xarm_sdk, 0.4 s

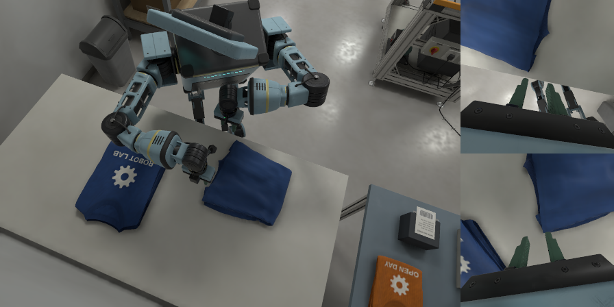R 551 -182 147, 3 3 -100, 60 80 4, 33. L 345 -18 147, 2 4 -100, -60 -80 -5, 36. Base. Camera 915 -196 1159, -40 14 -91, 24 97 4
right.set_servo_cartesian([550.8, -182.0, 146.7, 177.7, 0.4, 142.9])
right.set_gripper_position(252)
left.set_servo_cartesian([344.6, -17.9, 147.0, -177.4, 0.3, -36.6])
left.set_gripper_position(282)
base.move(0.0, 0.0, 0.0)

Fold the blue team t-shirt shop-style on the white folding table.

right.set_servo_cartesian([578.7, -183.4, 92.6, 175.6, 0.5, 143.5])
right.set_gripper_position(221)
left.set_servo_cartesian([363.1, 5.4, 92.7, -175.6, 0.5, -37.2])
base.move(0.2, 0.2, 0.0)
